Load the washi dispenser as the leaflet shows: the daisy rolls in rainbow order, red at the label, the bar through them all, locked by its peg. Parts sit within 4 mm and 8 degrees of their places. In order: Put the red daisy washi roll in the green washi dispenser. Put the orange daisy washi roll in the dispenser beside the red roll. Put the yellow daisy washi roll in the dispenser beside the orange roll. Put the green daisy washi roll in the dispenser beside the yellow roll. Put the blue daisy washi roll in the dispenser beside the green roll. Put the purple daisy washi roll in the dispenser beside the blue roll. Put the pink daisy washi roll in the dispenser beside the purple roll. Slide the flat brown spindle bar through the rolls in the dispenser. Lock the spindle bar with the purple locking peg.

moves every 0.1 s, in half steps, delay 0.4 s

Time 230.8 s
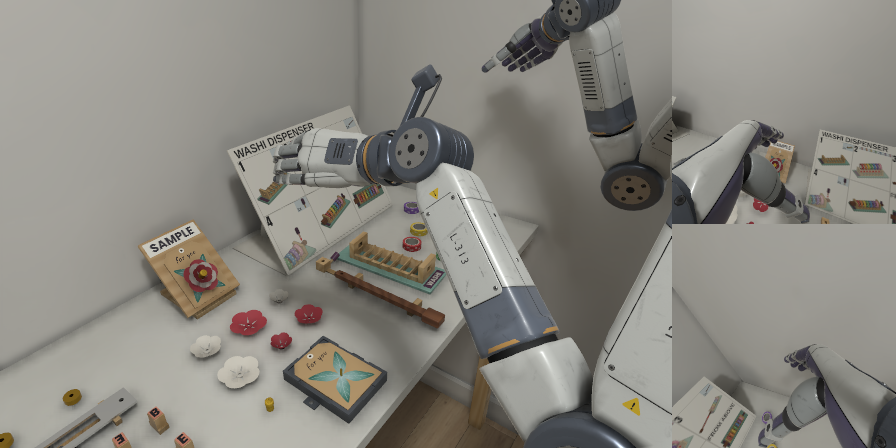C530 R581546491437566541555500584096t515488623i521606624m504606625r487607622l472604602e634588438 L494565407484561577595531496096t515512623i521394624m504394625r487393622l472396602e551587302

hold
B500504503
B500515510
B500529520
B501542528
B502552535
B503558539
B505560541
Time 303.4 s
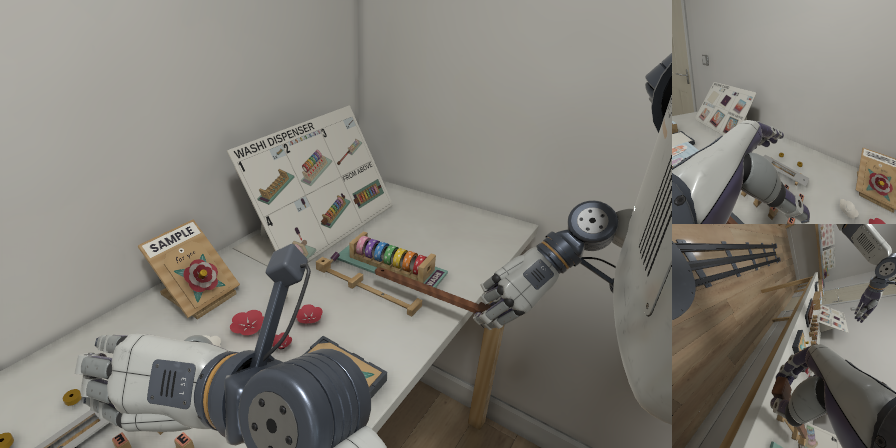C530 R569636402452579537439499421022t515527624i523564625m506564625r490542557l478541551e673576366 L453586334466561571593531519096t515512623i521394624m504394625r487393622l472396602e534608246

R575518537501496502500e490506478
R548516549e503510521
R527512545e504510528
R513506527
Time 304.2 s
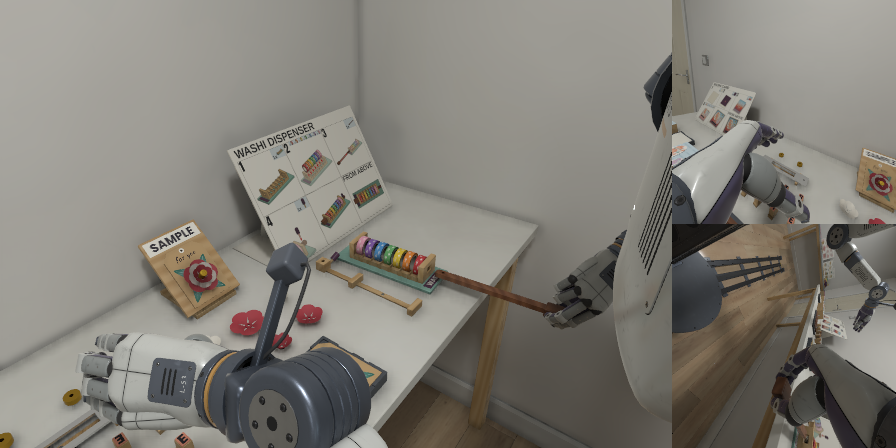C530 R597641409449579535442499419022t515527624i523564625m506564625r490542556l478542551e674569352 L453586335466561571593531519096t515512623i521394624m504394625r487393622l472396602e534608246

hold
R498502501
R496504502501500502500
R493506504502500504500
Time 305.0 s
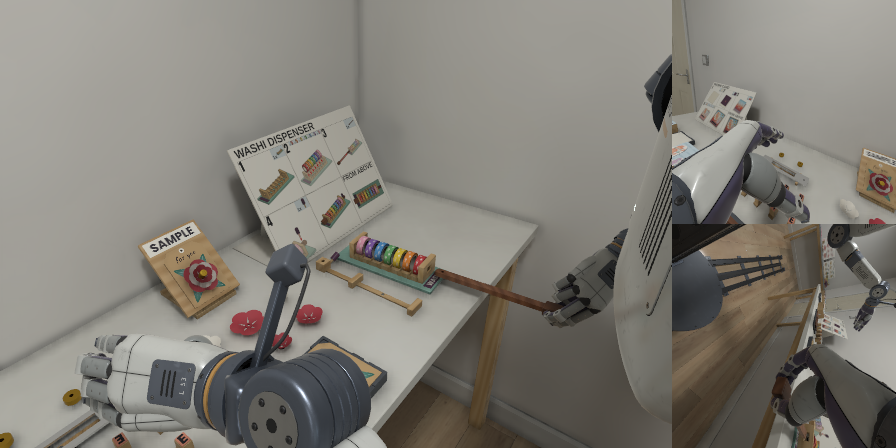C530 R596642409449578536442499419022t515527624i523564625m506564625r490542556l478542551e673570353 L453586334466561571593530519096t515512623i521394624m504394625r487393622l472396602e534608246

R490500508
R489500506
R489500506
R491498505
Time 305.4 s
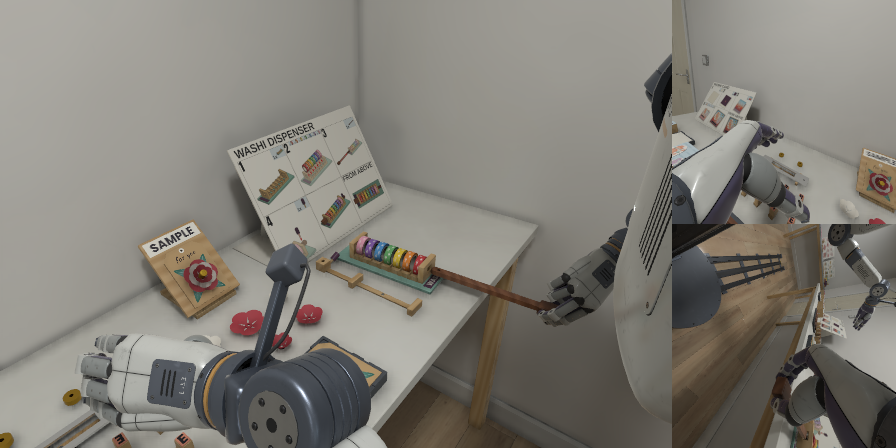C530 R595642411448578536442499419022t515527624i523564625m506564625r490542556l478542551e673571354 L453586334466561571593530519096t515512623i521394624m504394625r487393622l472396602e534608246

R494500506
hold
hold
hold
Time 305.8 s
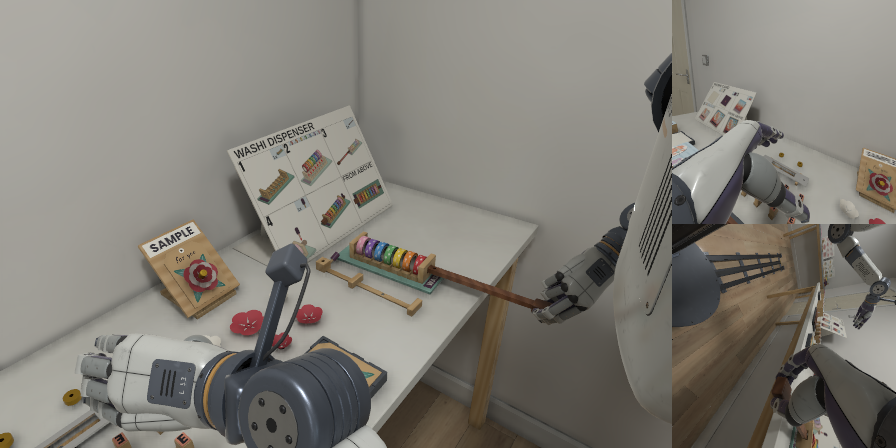C530 R593642412448578536442499419022t515527624i523564625m506564625r490542556l478542551e673573356 L453586334466561571593530519096t515512623i521394624m504394625r487393622l472396602e534608246

R488498507501498502500t503533486i499482494r500501500
R475498516
R458498528
R446500539498500501500
R431500549
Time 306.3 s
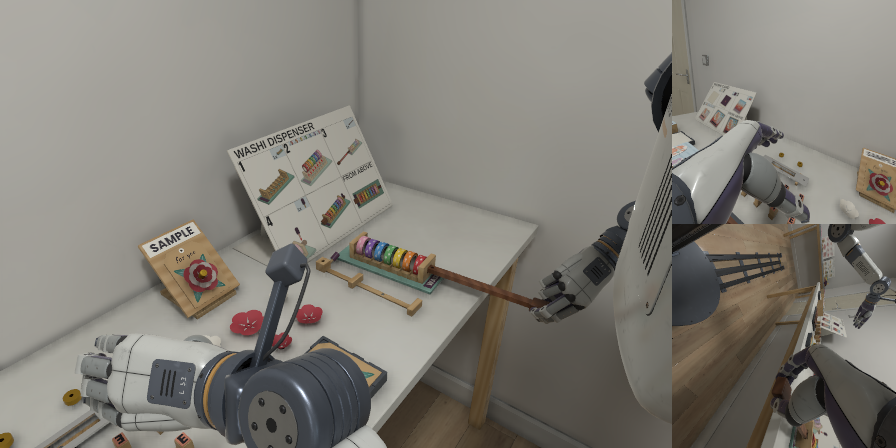C530 R592642413448578536442499419022t515527624i523564625m506564625r490542556l478542551e672574357 L453586334466561571593530519096t515512623i521394624m504394625r487393622l472396602e534608246

R422500554t501525491i496488496m499487495r500500499
R417500557t501523492i496489496m499488495
R419500556
R424498553i498488496
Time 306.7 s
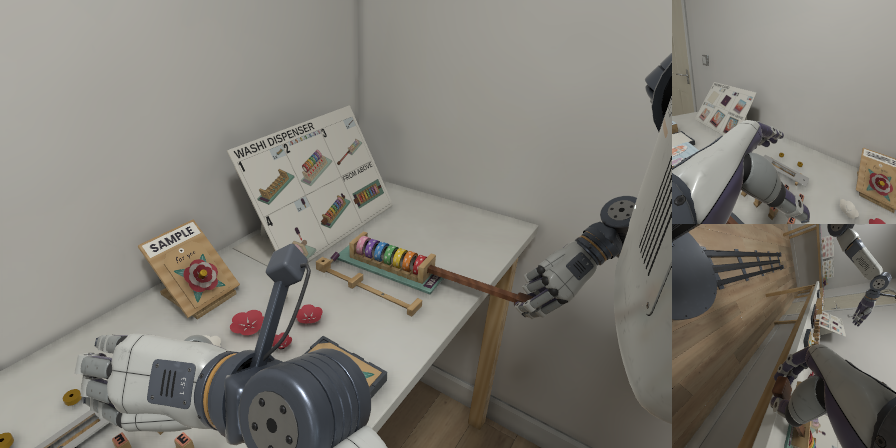C530 R583642419447577535442498418021t515528624i526563625m506564625r490543556l478542551e669581367 L453586334466561571593531519096t515512623i521394624m504394625r487393622l472396602e534608246

R435498547t502525492i498487496
R444500540t502528490i498485495m500487495
R450500534t501524492i498488496m501489496
R457500530
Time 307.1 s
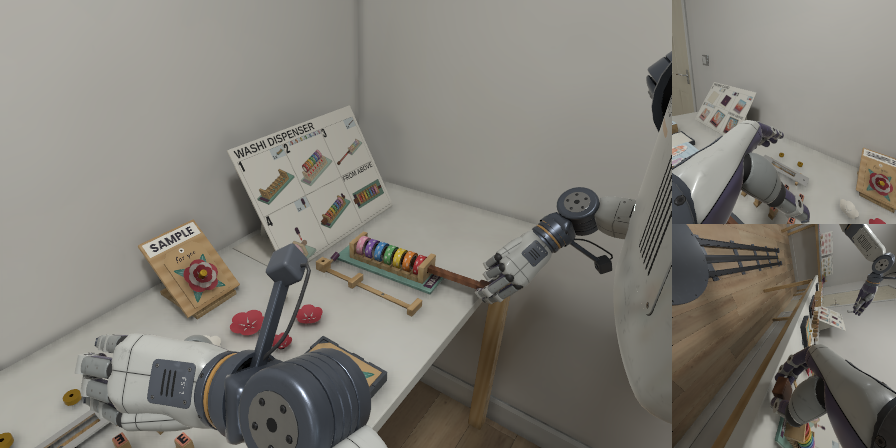C530 R567642430447577535442498418021t515528624i524563625m505564625r490543556l478542551e662590383 L453586334466561571593531519096t515512623i521394624m504394625r487393622l472396602e534608246

R463500527
R472498520
R480498513
R488498507t502527491i497487496m499487495
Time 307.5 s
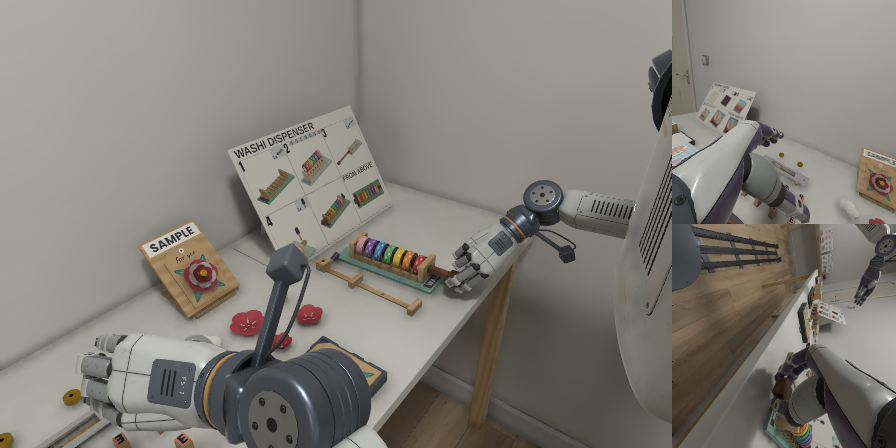C530 R556642438447577535442498418021t515527624i525563625m506564625r490543556l478542551e654594392 L453586334466561571593531519096t515512623i521394624m504394625r487393622l472396602e534608246

R493498504t502530489i496485495m499486494
Rt503533487i496484494m499484493
hold
Ri497483494
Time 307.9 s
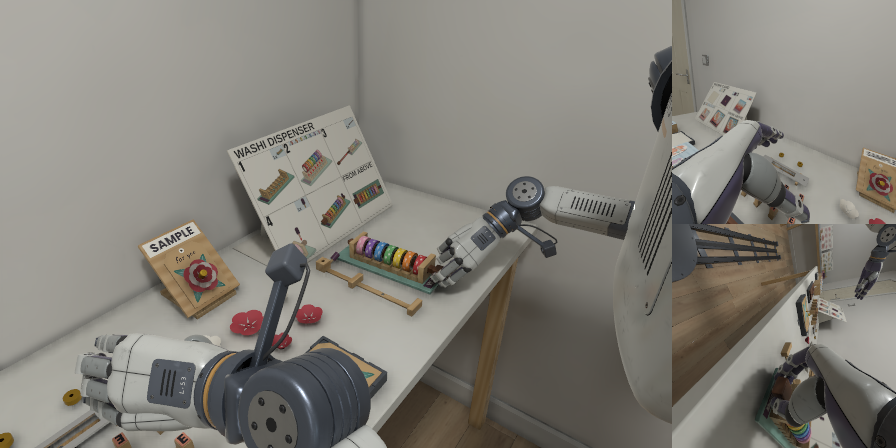C530 R551642441447577535442498418021t515527624i525563625m507564625r490543556l478542551e651596396 L453586334466561571593530519096t515512623i521394624m504394625r487393622l472396602e534608246

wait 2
R495498503
R491498505
R491498505
R493498504
R495498503
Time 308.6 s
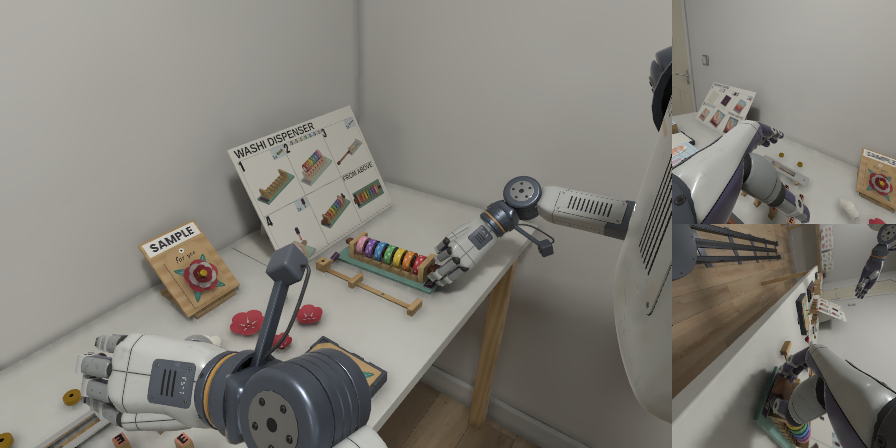C530 R551642442447577535442498418021t515527624i525563626m506564625r490543556l478542551e651596397 L453586334466561571593531519096t515512623i521394624m504394625r487393622l472396602e534608246

hold
hold
R500500500
hold
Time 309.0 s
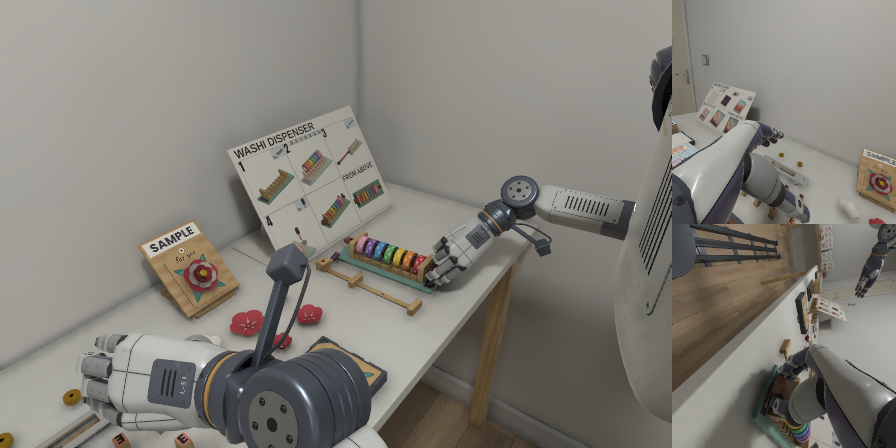C530 R550642442447577535442498418021t515527624i525563626m506564624r490543556l478542551e650596398 L453586334466561571593531519096t515512623i521394624m504394625r487393622l472396602e534608246

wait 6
Rt503531488m500486494
Rt501516496i498492498m500493498
R496498502t500499500i500501500m499500500
Rt500498500i500502500m499502500
Rt500496500i500504500m500504500
Rt499493500i500510500m500509500r500498502l500499502
Rt499493500i500511499m501509500r500499503l500499503
Rt500497500i499507499m500509500r500498507l501498506
Ri499501500l500500504
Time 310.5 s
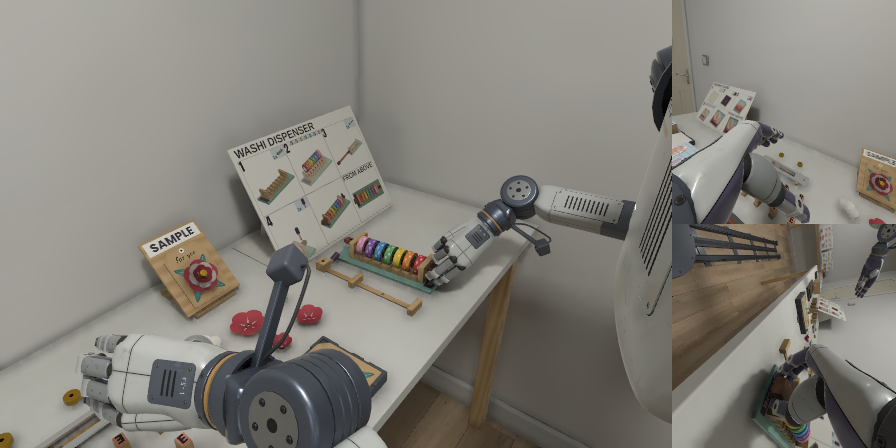C530 R549642443447577535442498418026t515525624i525565626m506566625r490543556l478542551e650596398 L453586334466561571593531519096t515512623i521394624m504394625r487393622l472396602e534608246

Rm500499500l500499502
Rt500501500r500500502l500500502
R500488500i500499500r500500502
R500468500r500500502
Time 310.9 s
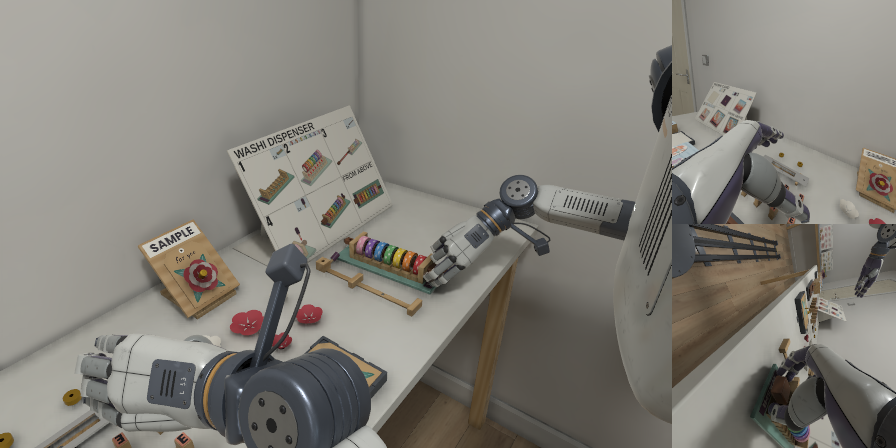C530 R549642443447577535442498418042t515519624i524575625m506576625r490541560l478540555e649596398 L453586334466561571593531519096t515512623i521394624m504394625r487393622l472396602e534608246

R500454500r500500502l500500502
R500450500r500500502
R500464500
R500482500l501500501
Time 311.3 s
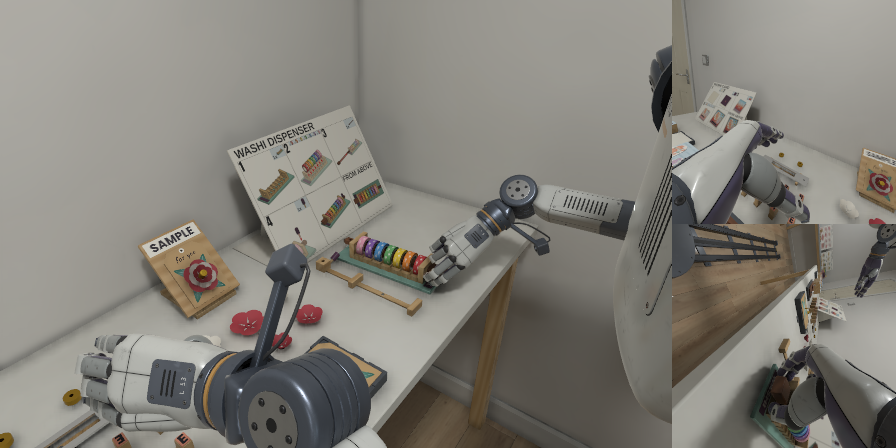C530 R549640443447577535442498418039t515520624i524573626m506574625r490540564l478540557e650595399 L453586334466561571593530519096t515512623i521394624m504394625r487393622l472396602e534608246

hold
hold
hold
Rt500499500i500502500m500498500
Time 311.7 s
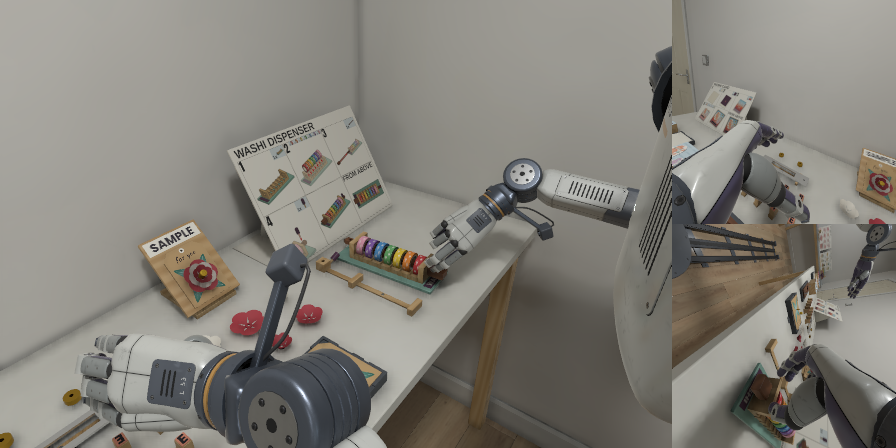C530 R549632443447577535442498418039t515520624i524573626m506574625r490540566l478539559e652593400 L453586334466561571593530519096t515512623i521394624m504394625r487393622l472396602e534608246

R500500500t500492502i498511502m499488494
Rt500480501i496522501m499473476
Rt501475500i494524499m500472463
Rt500476497i494521496m501484462
Ri495512497m501496475
Rm500499489
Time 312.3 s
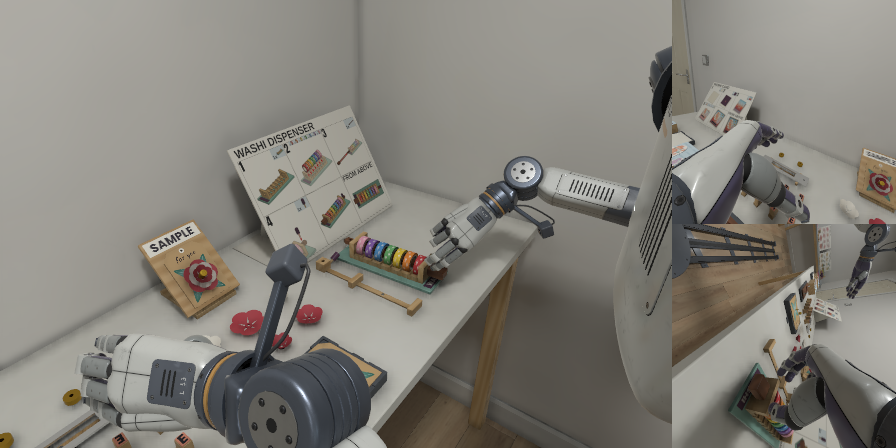C530 R549632443447577535442498418043t515516625i523580627m506567622r490540566l479539560e652593400 L453586334466561571593530519096t515512623i521394624m504394625r487393622l472396602e534608246

Rt500497499m500499494
Rt500501500m500499496
R500494500t500517501i499489501
R500486500
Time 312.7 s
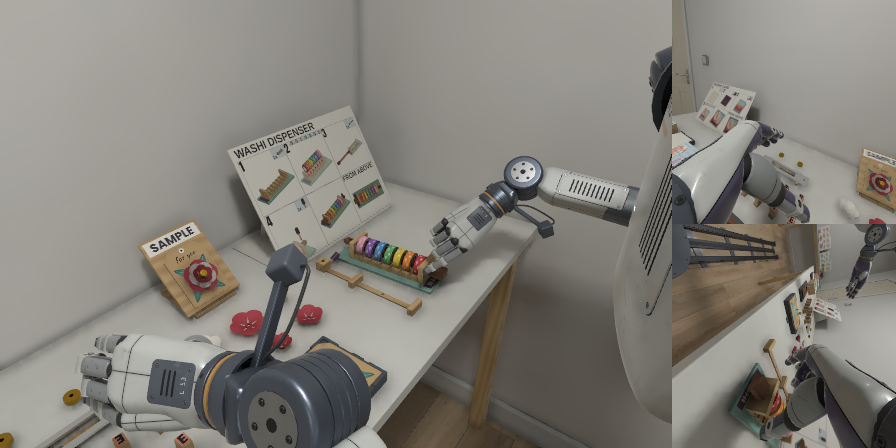C530 R549632443447577535442498418070t515490623i516605624m506545580r490540566l479539560e652593400 L453586334466561571593530519096t515512623i521394624m504394625r487393622l472396602e534608246

R495478503495506498500t500515501i500487501
R487476505486518496500t500513500i500487500
R473480513476532493500t500514500i500487500
R458488519467544490500t500514500i500488500
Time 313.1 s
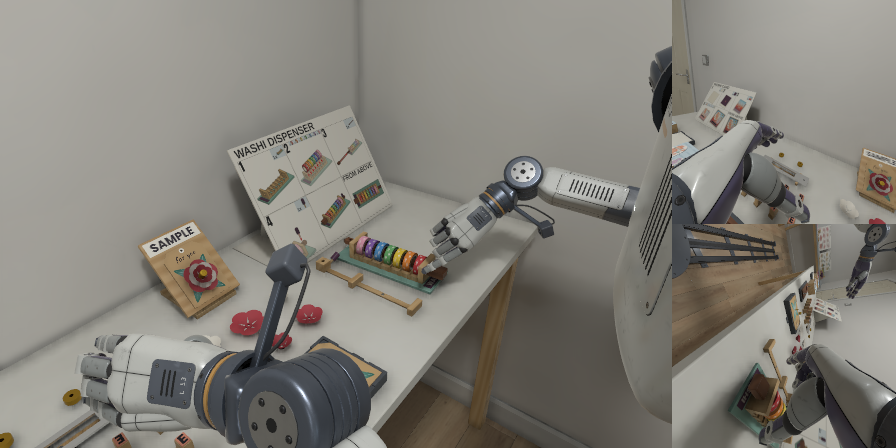C530 R549631443447577535442498418059t515497624i515599625m506543575r490540566l479539560e652593401 L453586334466561571593530519096t515512623i521394624m504394625r487393622l472396602e534608246

R441492526459554488500t500511500i500488500e439530522
R427496533458560489500t500508500i500488500e420538525
R414498538456562490500t501502499i501495499m500500499r500500499e404540525
R405498543454564491500t501514497i502484497m500500497r500500497l500500498e393538525
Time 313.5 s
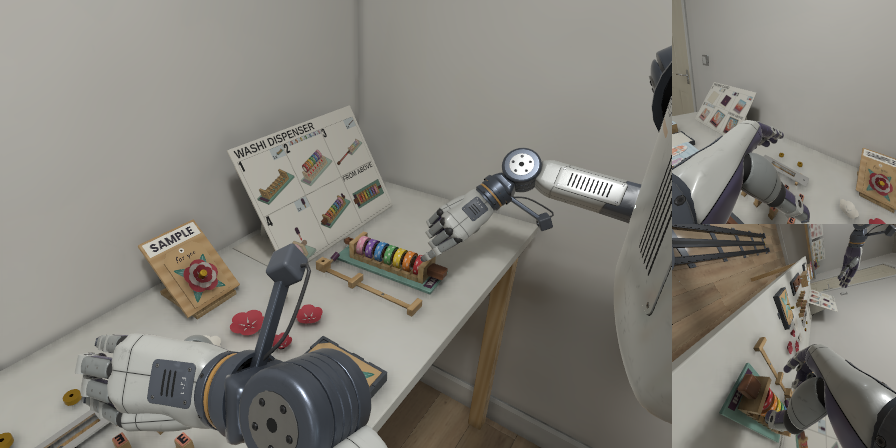C530 R546627444455583533431491428034t515515624i515583625m506543575r490540566l479539560e648595404 L453586334466561571593531519096t515512623i521394624m504394625r487393622l472396602e534608246

R401498545455566493500t500503499i500494499m500500499r500500499l500499500e383534519
R402498547458566494500t501514497i502485497m500500498r500500498l500500498e379528512
R404502546459568495500t500499501i500501501m500500501r500500501l500500501e374522503
R406504545459568495500t500494502i499506502m500500502r500500502e375514496
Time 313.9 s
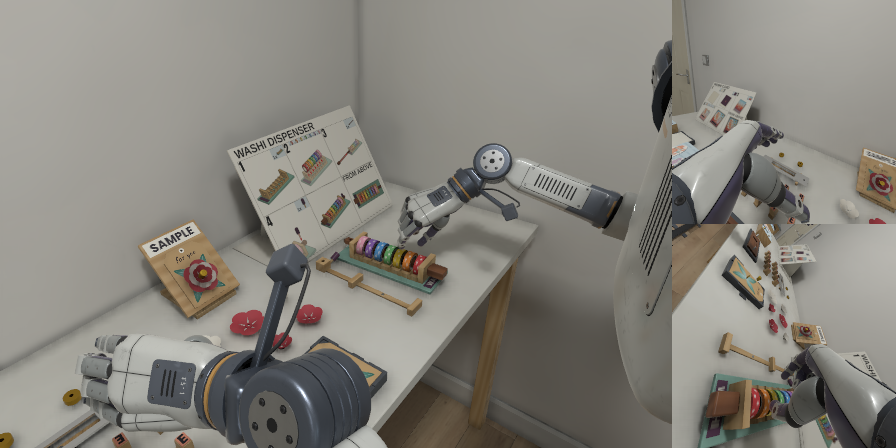C530 R532627450473594521408481466019t515523624i515572625m506543574r490540566l479539560e630602409 L453586334466561571593531519096t515512623i521394624m504394625r487393622l472396602e534608246

R413514541460568497500t499491502
R424524537462568498500
R438538529465564499500
R455548522468560499500
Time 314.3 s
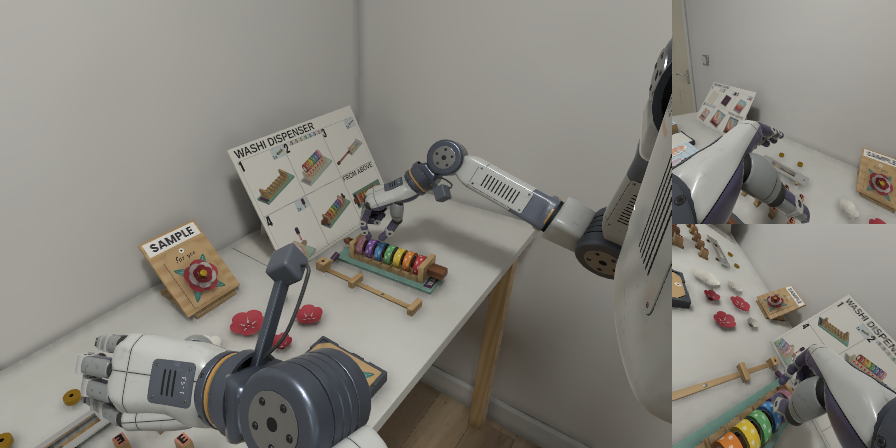C530 R513627459483598502403483516005t516533623i517561624m506543573r490540564l479539558e605607411 L453586334466561571593531519096t515512623i521394624m504394625r487393622l472396602e534608246

R471548514477546499500
R488538507488528500500
R496522502496512500500
hold
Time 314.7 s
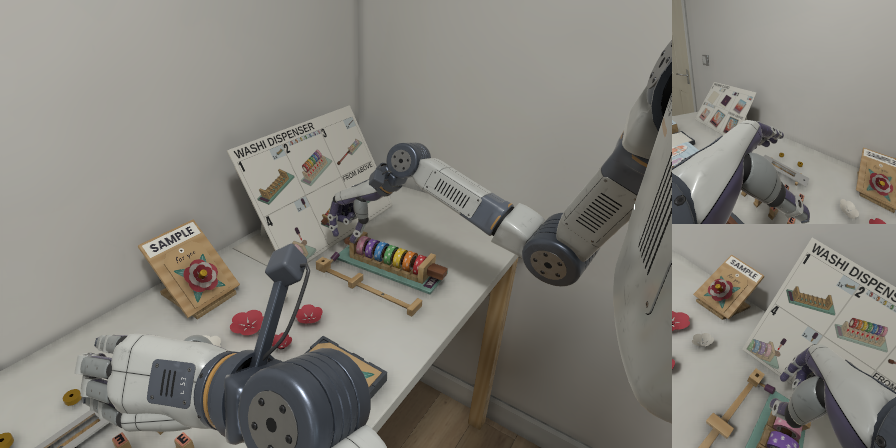C530 R498632465481597483420494560016t515525624i515569626m506543575r490540566l479539559e586607407 L453586334466561571593530519096t515512623i521394624m504394625r487393622l472396602e534608246

hold
R500502500
hold
hold
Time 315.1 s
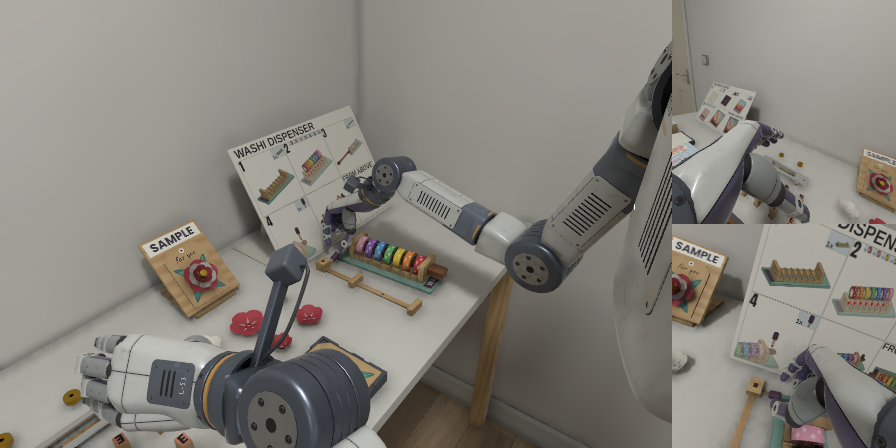C530 R496639467477595478432500573016t515525624i515569626m506543575r490540566l479539559e583607405 L453586334466561571593530519096t515512623i521394624m504394625r487393622l472396602e534608246

hold
R500514500502502499500t500505500i500494500
R501526502e508502502
R502532499e511502503
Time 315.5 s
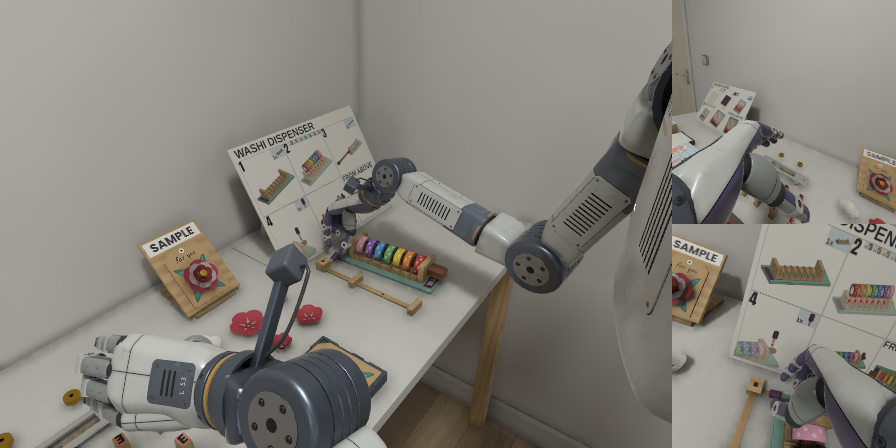C530 R496639467477595479432500573016t515525624i515569626m506543575r490540566l479539559e583607404 L453586334466561571593530519096t515512623i521394624m504394625r487393622l472396602e534608246

R503524501t500504500i500494499
R502514499i501494500
Rt500503500
Rt499503500i500496500
Rt500504500i500494500
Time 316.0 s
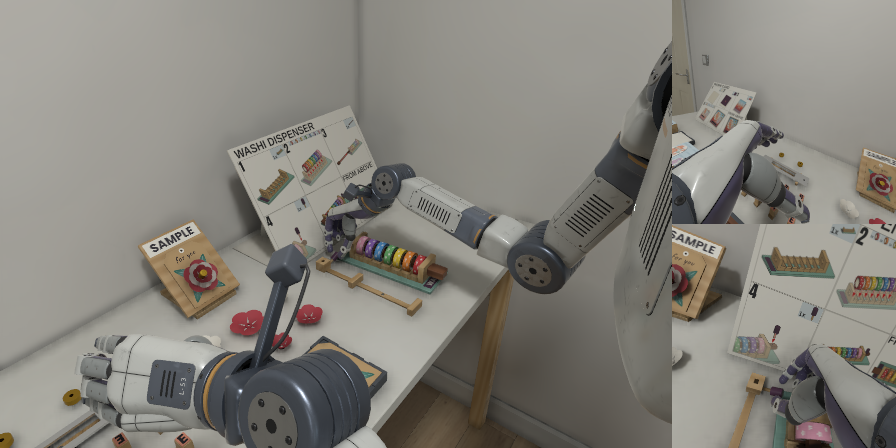C530 R496643467478595479432500574009t515529624i516564626m506543574r490540566l479539559e584607405 L453586334466561571593530519096t515512623i521394624m504394625r487393622l472396602e534608246

Rt500502500i500496499m500500499r500500499
Rt501502499i501496498m500500498r500500498l500500498
Rm500500497r500500497
Rt500503499m500500497r500500497l500500497
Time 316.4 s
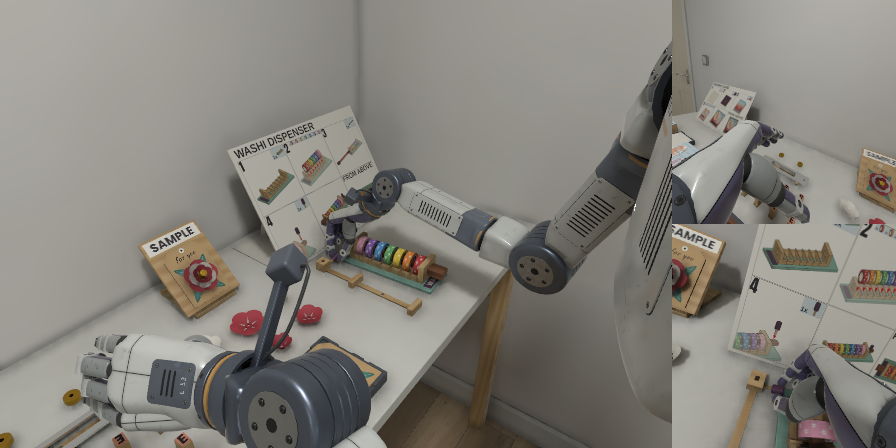C530 R496644467478595480432500574004t515532624i516559626m506543575r490540566l479539559e584608404 L453586334466561571593531519096t515512623i521394624m504394625r487393622l472396602e534608246

Ri500498500m500500497
hold
R501496502
R502492504t501504499i501496499r500501499
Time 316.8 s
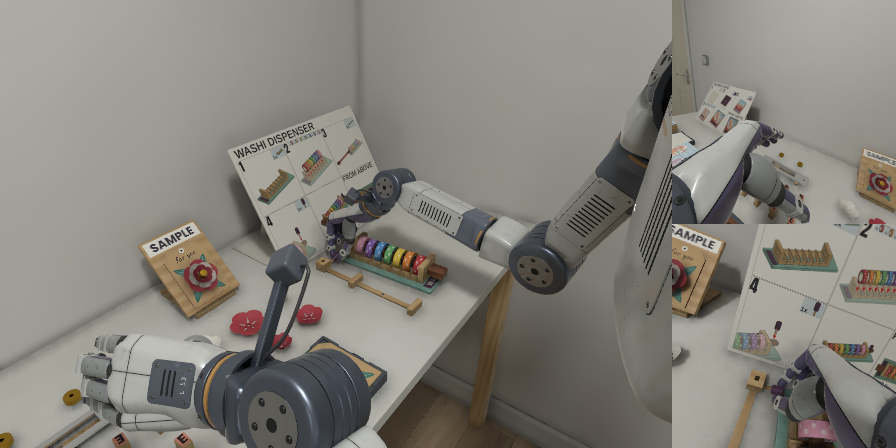C530 R496644467478595480432500574004t515531624i516557625m506543572r490540564l478539558e585608404 L453586334466561571593530519096t515512623i521394624m504394625r487393622l472396602e534608246

R503486505
R505478504
R504470503502498499500
R503458501509484500500
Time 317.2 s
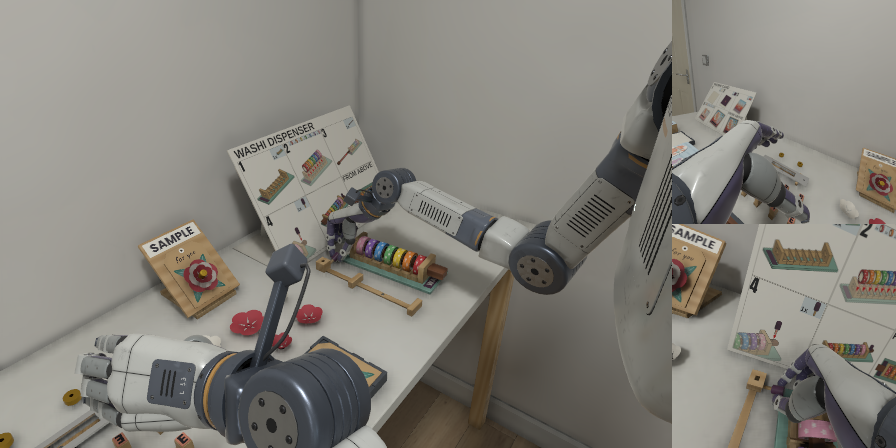C530 R496644467478595480432500574004t515532624i516558626m506543570r490540563l478539556e585607405 L453586334466561571593530519096t515512623i521394624m504394625r487393622l472396602e534608246

R501444502521464500500
R504444503531444499500
R509462504538432499500
R512482505542428502500
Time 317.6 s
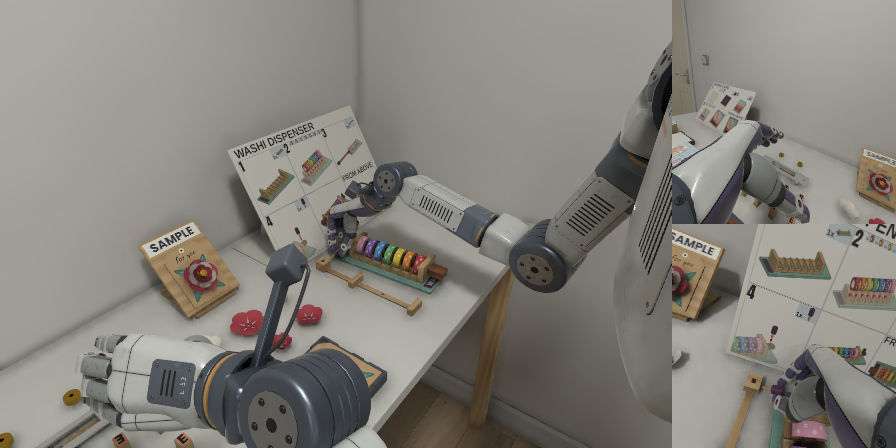C530 R497639467478596480431499573003t515532624i517558626m506543570r490541562l478539556e585607406 L453586334466561571593530519096t515512623i521394624m504394625r487393622l472396602e534608246

R515494506546426505500
R515500507549426505500e544480539
R518502508549426505500e540480535
R518502508549428505500
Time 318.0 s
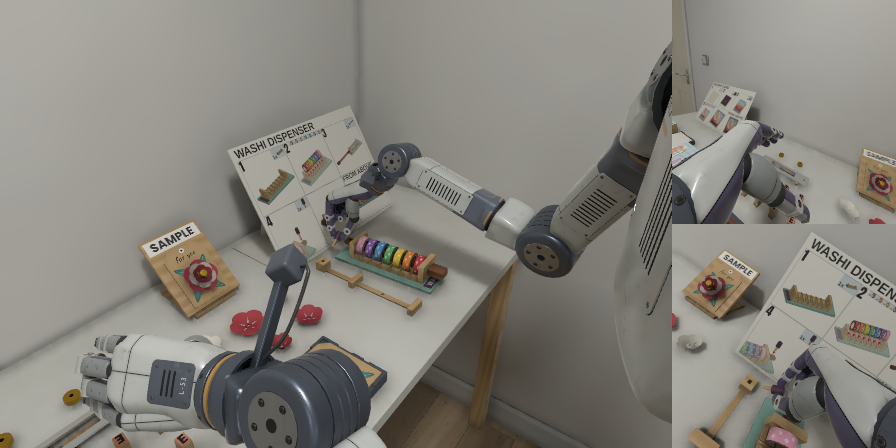C530 R498630469484599495409487540003t515532624i517558626m506543570r490541562l478539556e593603416 L453586334466561571593530519096t515512623i521394624m504394625r487393622l472396602e534608246

R519502510549430507500
R521504509550430509500
R520504507551432511500
R515504507552434512500
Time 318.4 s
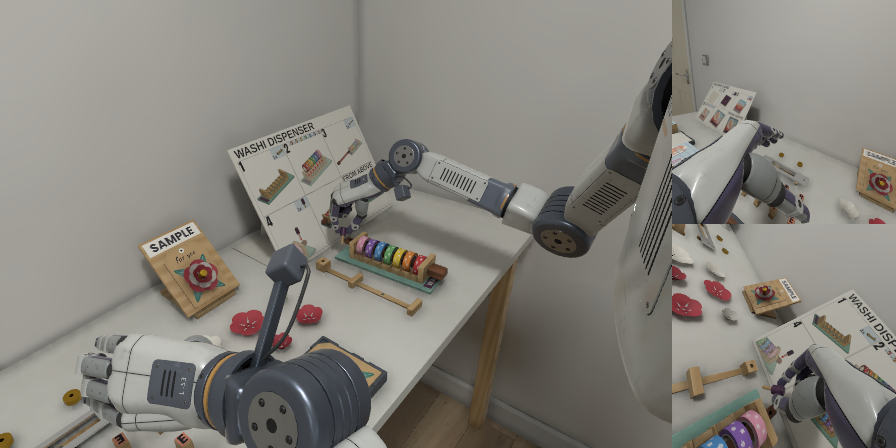C530 R501630471477596518403480485003t515532624i517558626m506543570r490541562l478539556e602599424 L453586334466561571593530519096t515512623i521394624m504394625r487393622l472396602e534608246

R515506506551438511500
R509504504542452509500
R505502502524472507500
R501500502511488503500
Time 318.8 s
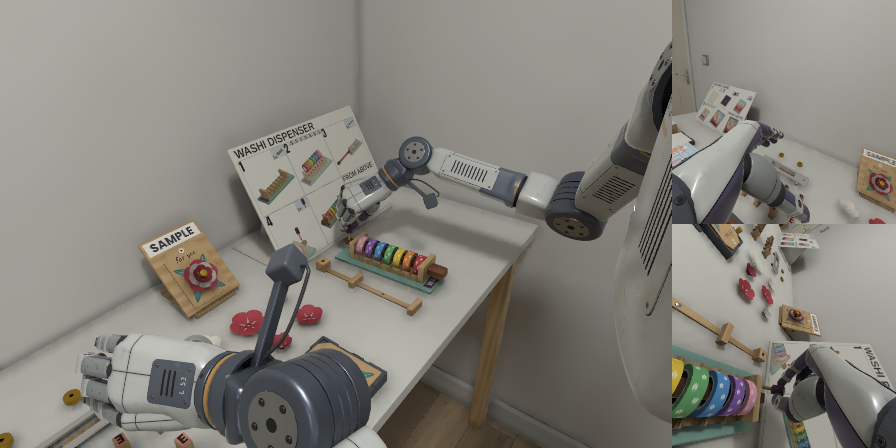C530 R504630473459584536423489437003t515532624i517558626m506543570r490541562l478539556e607595428 L453586334466561571593531519096t515512623i521394624m504394625r487393622l472396602e534608246

hold
hold
R501500502
hold
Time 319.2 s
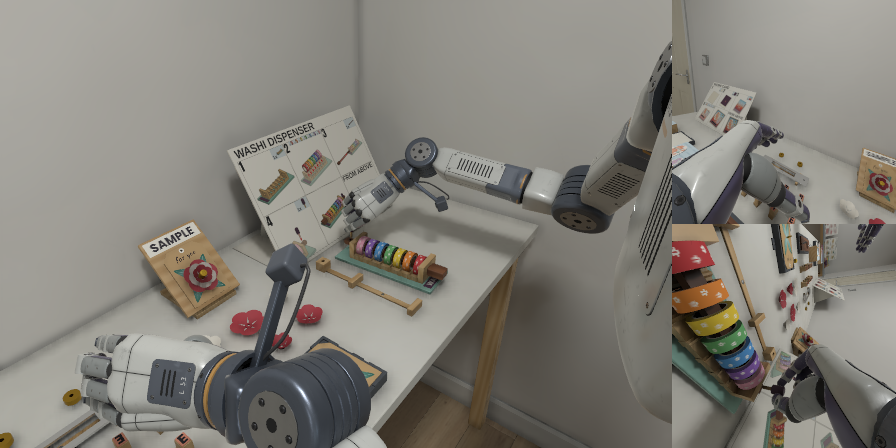C530 R505630474444572541444503417003t515532624i517558626m506543570r490541562l478539556e609594429 L453586334466561571593531519096t515512623i521394624m504394625r487393622l472396602e534608246

hold
hold
R500500500498500501500
R500502500496504502500
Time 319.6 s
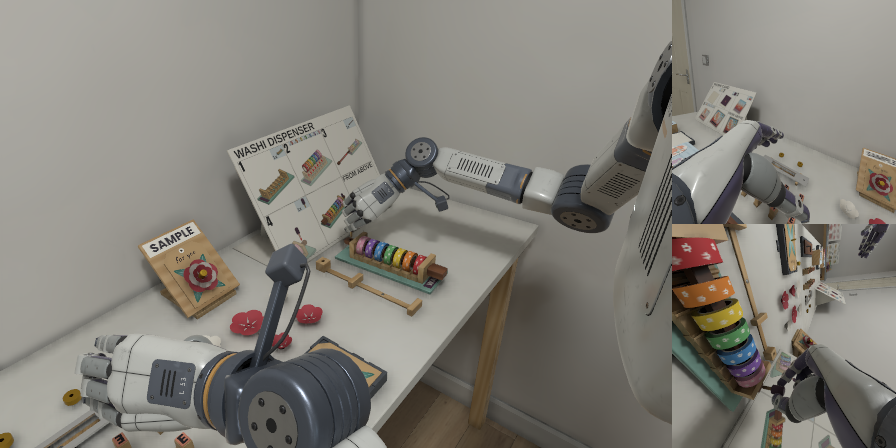C530 R505630474444572541444503417003t515532624i517558626m506543570r490541562l478539556e609594429 L453586334466561571593530519096t515512623i521394624m504394625r487393622l472396602e534608246

R500506500493506504500
R500506500494506501500
R500506500
R499506498
R499506498
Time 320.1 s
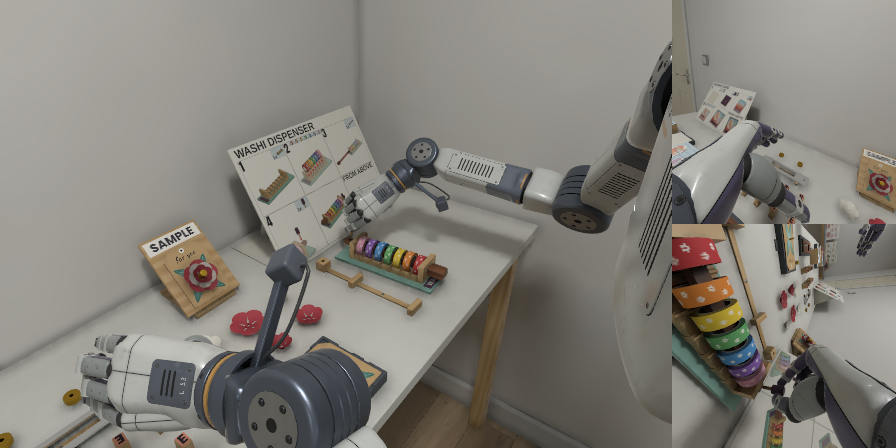C530 R505630474443572540443501418003t515532624i517558626m506543570r490541562l478539556e609595429 L453586334466561571593530519096t515512623i521394624m504394625r487393622l472396602e534608246

R500506500
R500504500
R500506500
R500508500
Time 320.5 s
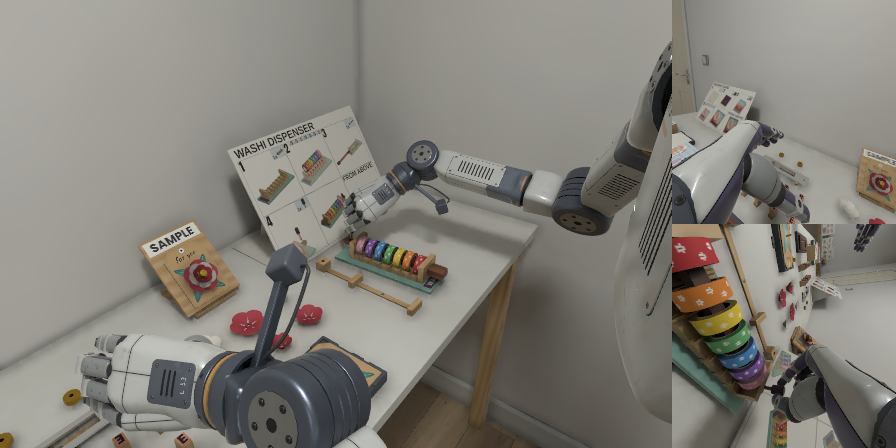C530 R505632474444573540441500419003t515532624i517558626m506543570r490541562l478539556e609595428 L453586334466561571593530519096t515512623i521394624m504394625r487393622l472396602e534608246

R500510500
R500510500
R500510500
R500510500
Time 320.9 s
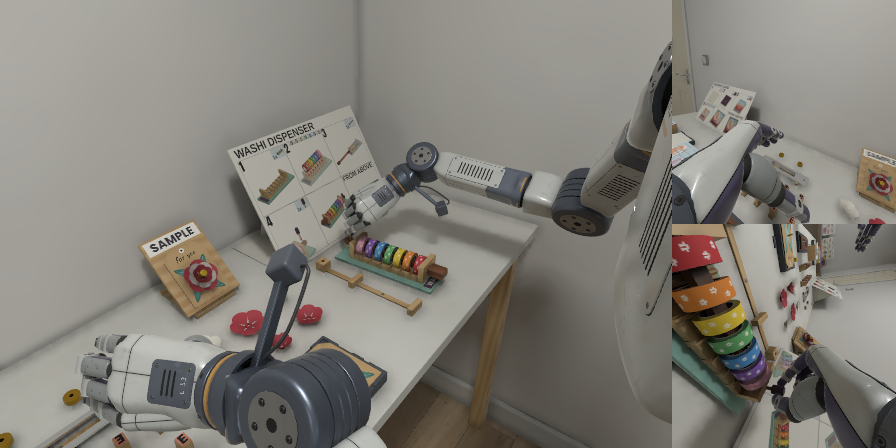C530 R505633474444573540441500419003t515532624i517558626m506543570r490541562l478539556e609595428 L453586334466561571593530519096t515512623i521394624m504394625r487393622l472396602e534608246

R500510500
R500510500
hold
hold
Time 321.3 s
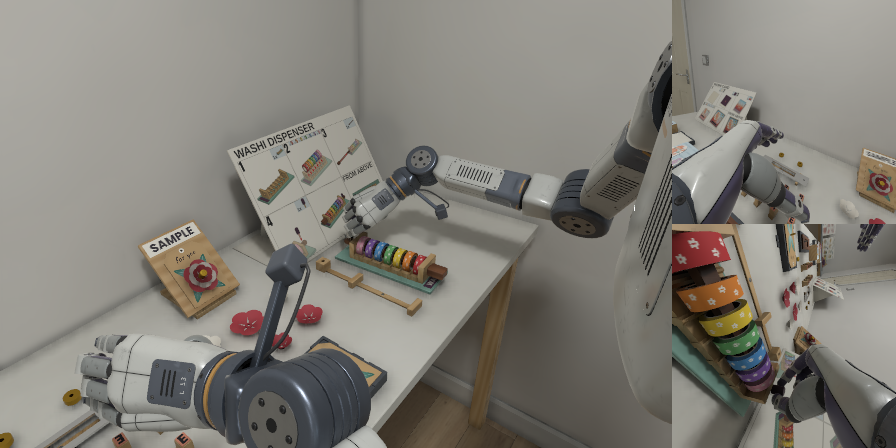C530 R505635474444573540441500419003t515532624i517558626m506543570r490541562l478539556e608596428 L453586334466561571593530519096t515512623i521394624m504394625r487393622l472396602e534608246

hold
R501500502t501503499i500497499
Rt500501500i500499500
R502500504t500499500i500501500
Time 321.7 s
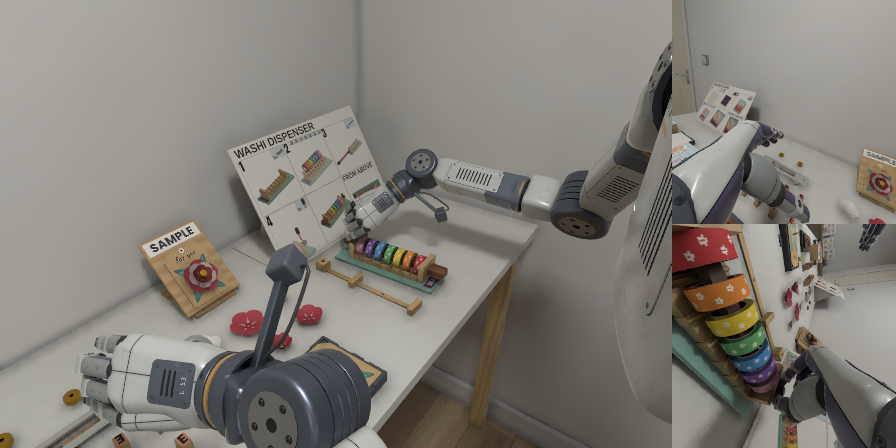C530 R505636474444573540441500419003t515532624i517558626m506543570r490541562l478539556e608596427 L453586334466561571593530519096t515512623i521394624m504394625r487393622l472396602e534608246

R502496504t500496500i500503500
R501488502t500495500i500505500
R502478499t500490500i499513499m500500502r500500502l500500502
R505462497t500495500i499510499
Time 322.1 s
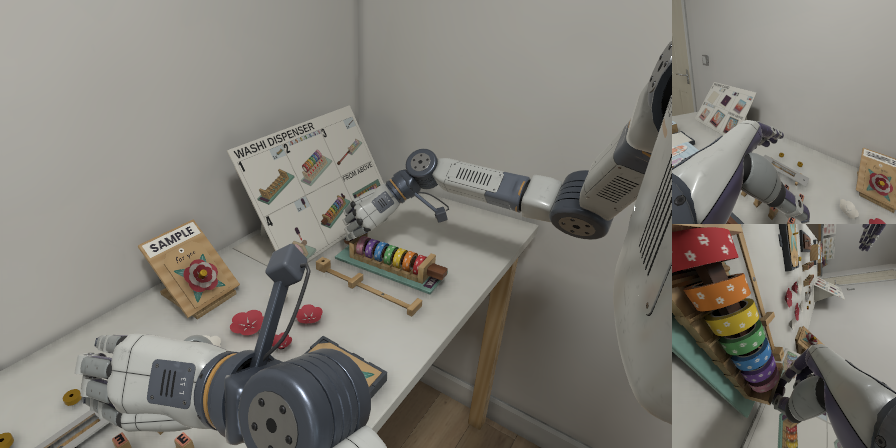C530 R505636474444573540441500419004t515532624i516558626m506543570r490541562l478539556e608596427 L453586334466561571593530519096t515512623i521394624m504394625r487393622l472396602e534608246

R511446494501500502500i499506499m500500502
R520434487502500504500i499501500m500500502r500500502l501500502
R528428480506500506500m500500502e544494497
R537428473508500510500
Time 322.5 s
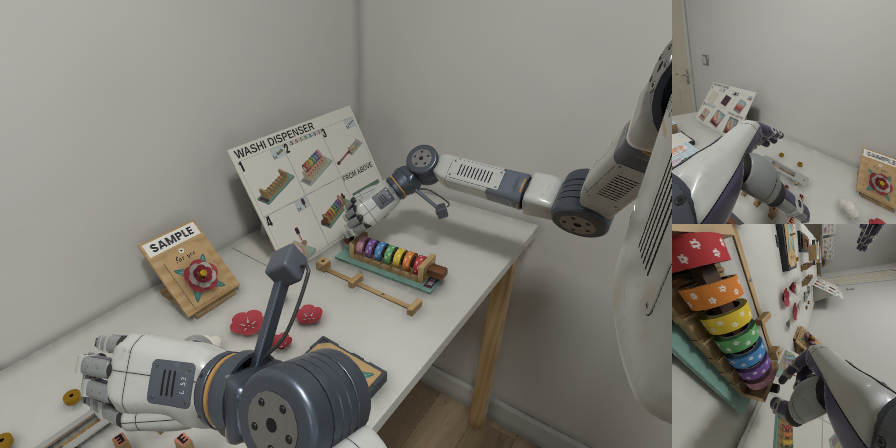C530 R506632474444573540441500419017t515524624i516569625m506543571r490541563l478539558e609595428 L453586334466561571593530519096t515512623i521394624m504394625r487393622l472396602e534608246

R543436470508500511500r500499501
R544448469509500513500
R541458471509500513500
R531474478507498512500i500499500
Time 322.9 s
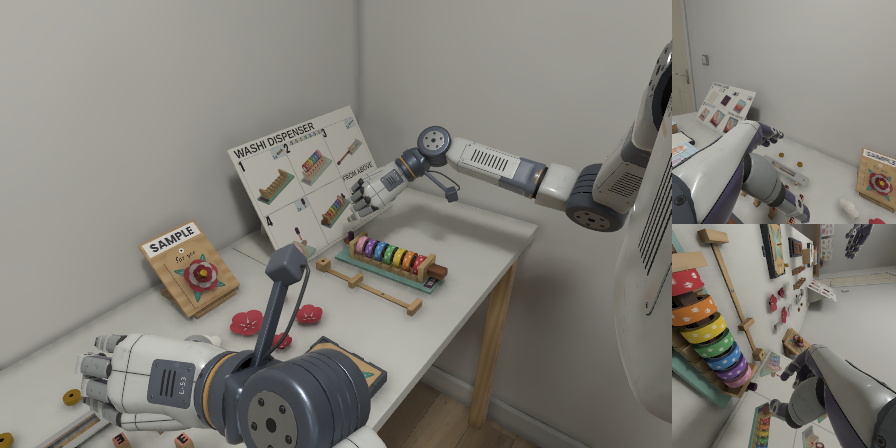C530 R511618471441569542441500419018t515524624i515570625m506543573r490541565l479539559e618594428 L453586334466561571593530519096t515512623i521394624m504394625r487393622l472396602e534608246

R520486487505498509500
R511494494
hold
hold
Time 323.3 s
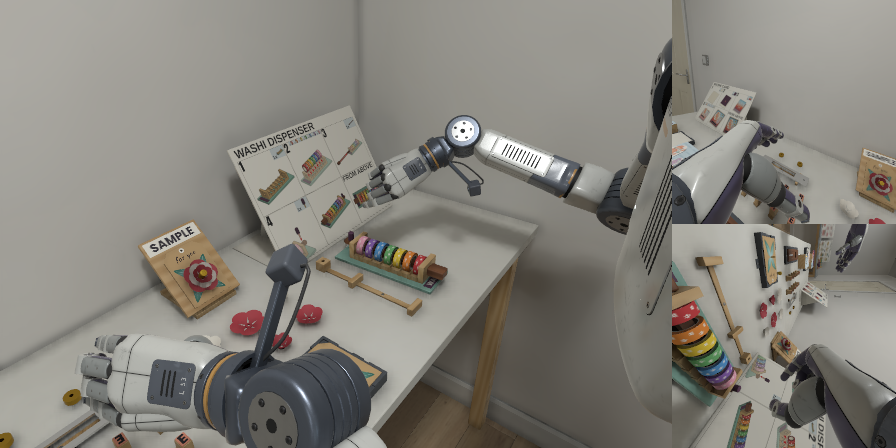C530 R519609465436561546441500419018t515524624i515570625m506543573r491540566l479539559e629594423 L453586334466561571593530519096t515512623i521394624m504394625r487393622l472396602e534608246

hold
hold
hold
hold
